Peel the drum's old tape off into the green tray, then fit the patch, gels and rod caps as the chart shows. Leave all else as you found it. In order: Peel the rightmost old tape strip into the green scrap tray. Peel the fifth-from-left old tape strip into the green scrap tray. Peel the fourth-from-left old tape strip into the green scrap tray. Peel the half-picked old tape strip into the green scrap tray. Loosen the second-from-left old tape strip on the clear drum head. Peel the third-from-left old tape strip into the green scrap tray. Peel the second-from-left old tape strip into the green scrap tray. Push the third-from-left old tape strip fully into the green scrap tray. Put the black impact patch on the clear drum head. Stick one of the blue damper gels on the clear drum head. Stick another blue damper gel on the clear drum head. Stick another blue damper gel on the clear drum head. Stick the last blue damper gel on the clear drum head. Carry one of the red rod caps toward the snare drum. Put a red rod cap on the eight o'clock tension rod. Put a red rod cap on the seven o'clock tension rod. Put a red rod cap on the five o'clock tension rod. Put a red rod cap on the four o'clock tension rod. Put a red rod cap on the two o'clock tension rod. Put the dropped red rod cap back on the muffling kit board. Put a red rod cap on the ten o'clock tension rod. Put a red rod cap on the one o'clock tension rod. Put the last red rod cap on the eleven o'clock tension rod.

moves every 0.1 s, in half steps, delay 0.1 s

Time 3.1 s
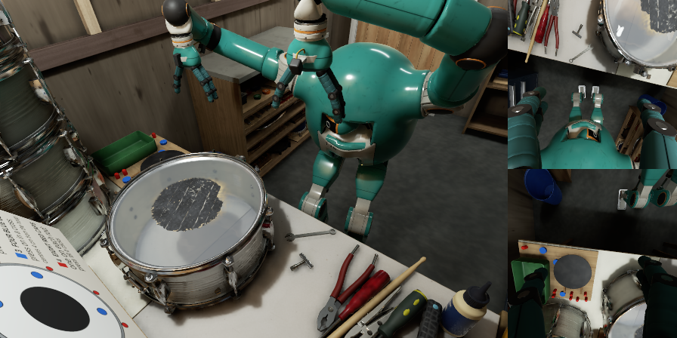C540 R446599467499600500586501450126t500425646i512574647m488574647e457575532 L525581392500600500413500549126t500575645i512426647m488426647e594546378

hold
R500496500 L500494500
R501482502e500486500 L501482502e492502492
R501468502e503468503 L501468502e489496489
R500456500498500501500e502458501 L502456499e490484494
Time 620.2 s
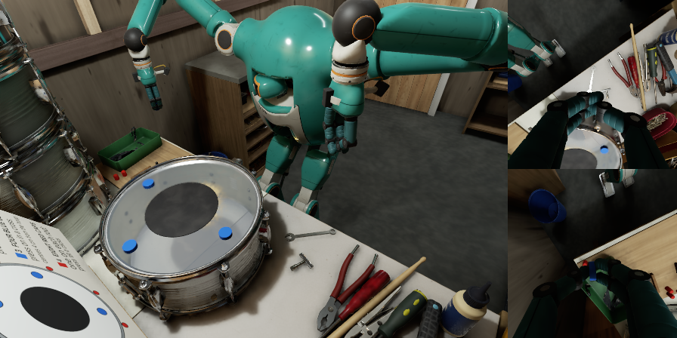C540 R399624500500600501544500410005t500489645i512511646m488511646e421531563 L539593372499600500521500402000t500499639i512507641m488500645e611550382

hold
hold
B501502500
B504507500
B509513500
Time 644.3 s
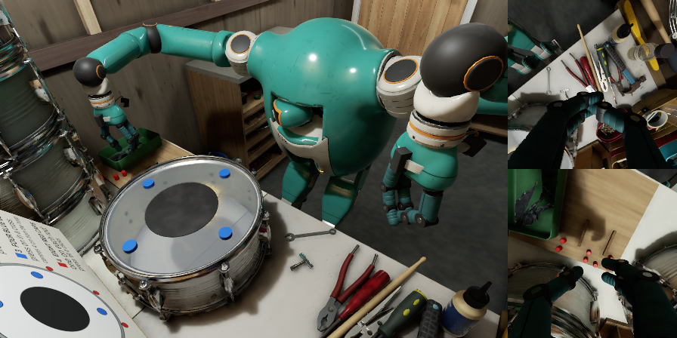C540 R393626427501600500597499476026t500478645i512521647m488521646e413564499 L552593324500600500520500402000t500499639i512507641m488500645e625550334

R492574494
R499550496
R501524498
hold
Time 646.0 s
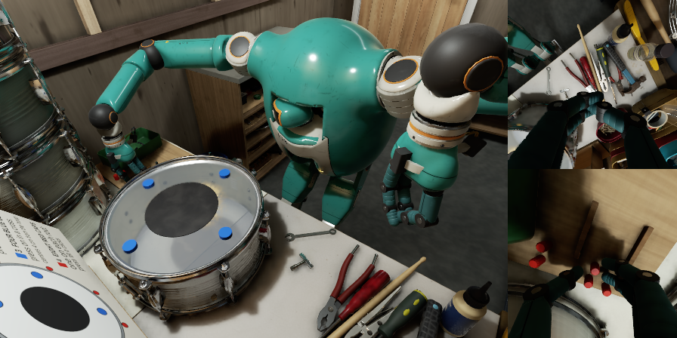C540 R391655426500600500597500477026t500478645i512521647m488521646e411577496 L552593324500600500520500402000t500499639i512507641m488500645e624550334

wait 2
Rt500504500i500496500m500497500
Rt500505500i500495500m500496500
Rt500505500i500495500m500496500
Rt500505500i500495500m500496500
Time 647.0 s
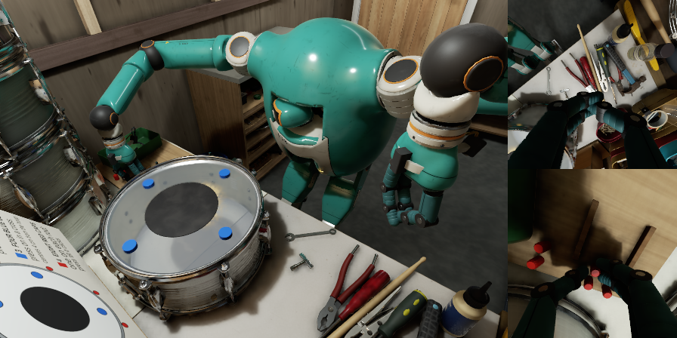C540 R391655426500600500597500477009t500487646i512513647m488514646e411577496 L552593324500600500520500402000t500499639i512507641m488500645e624550334

Rt500501500i500495500m500496500
Rt500502499i500498499m500499500
Rt500507497i500496498m500496498
Rt500511495i500493497m500494497
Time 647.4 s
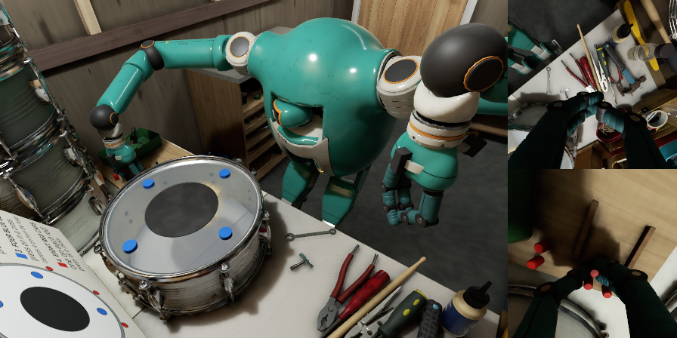C540 R391655426500600500597500477006t500489646i512510647m488512647e411577496 L552593324500600500520500402000t500499639i512507641m488500645e624550334

Rt500512495i500492497m500493497
Ri500493497m500491496
Rt500506498i500498499m500492497
Rt500505498m500491497
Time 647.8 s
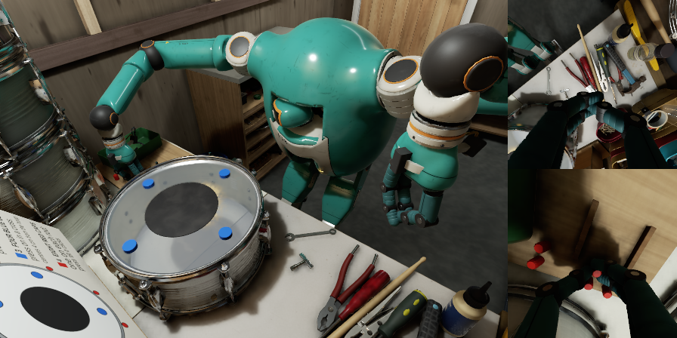C540 R391655426500600500597500477000t500492645i512506645m488513647e411577496 L552593324500600500520500402000t500499639i512507641m488500645e624550334

Ri500501500
hold
hold
hold
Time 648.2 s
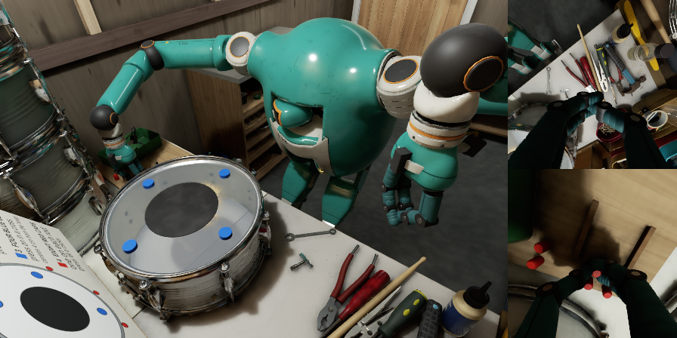C540 R391655426500600500597500477001t500492645i512507645m488513647e411577496 L552593324500600500520500402000t500499639i512507641m488500645e624550334

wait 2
R500482500
R500460500
R502434499
R507414504
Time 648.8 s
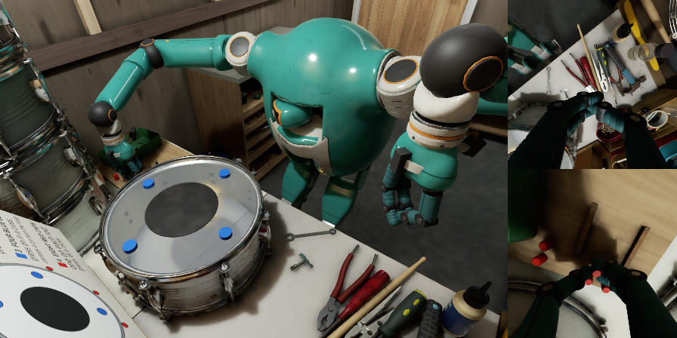C540 R391651426500600500597500477001t500492645i512507645m488513647e411575496 L552593324500600500520500402000t500499639i512507641m488500645e624550334

R519394509
R530384512t500506497i500499500m500490496e512444522 Le500500500
R541382507t500507497m500489496
R555392495t500508496i500498499m500488495
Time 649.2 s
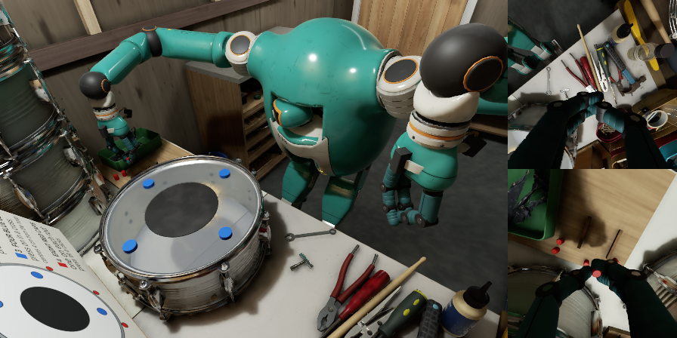C540 R394628427500600500597500477001t500492645i512507645m488513647e413565500 L552593324500600500520500402000t500499639i512507641m488500645e624550334

R575424471
R591456446
R599482429501500498500t500508496i500498500m500488495
R602496424t500507497i500499500m500489495e479522410
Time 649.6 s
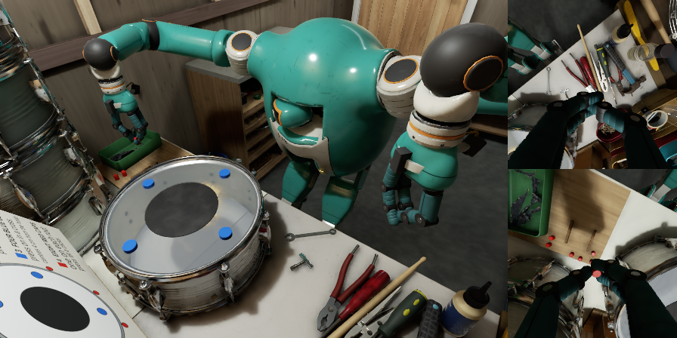C540 R413610419499600500597501477000t500492645i512506645m488513646e411563492 L552593325500600500520500402000t500499639i512507641m488500645e624550334

R602502424t500505498i500500501m500490496e485520400
R601502422i500501500e491520392
R603502422e500518386
R601500422
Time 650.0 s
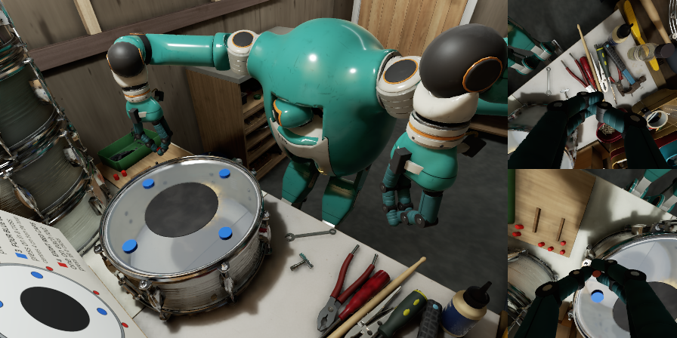C540 R435610402500600500597501477001t500492645i512506646m488513646e409567468 L552593324500600500520500402000t500499639i512507641m488500645e624551334

R601502422499500498500
R602502424e531488388
R602502424e541478391
R602500424e551488391
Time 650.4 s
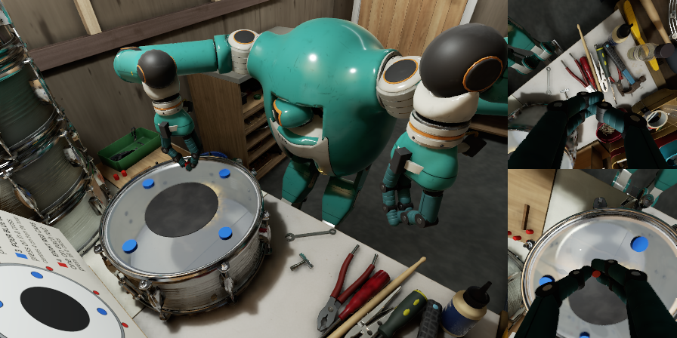C540 R455611388500600501597500477001t500492645i512507645m488513646e413567448 L552593324500600500520500402000t500499639i512507641m488500645e624550334

R604502424e560498392
R601500422e569496398
R601500422e576496407
R600502425t500507497i500500501m500489495e584496413
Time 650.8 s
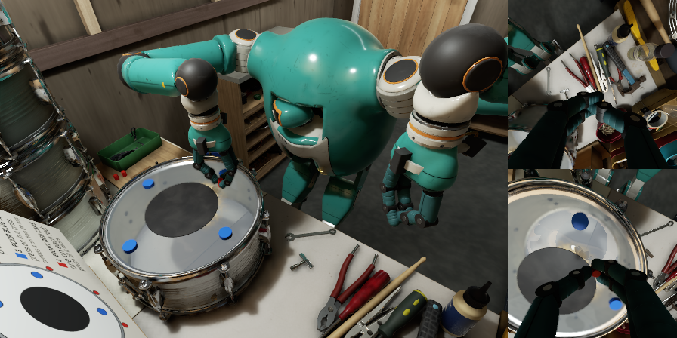C540 R480611368499600501597501477001t500492645i512507645m488513646e431565419 L552593324500600500520500402000t500499639i512507641m488500645e624550334

R592504433t500508496i500499500m500488495e580498428
R578508443t500509496e570502445
R557512459499500498500e554502462
R537516475m500487495
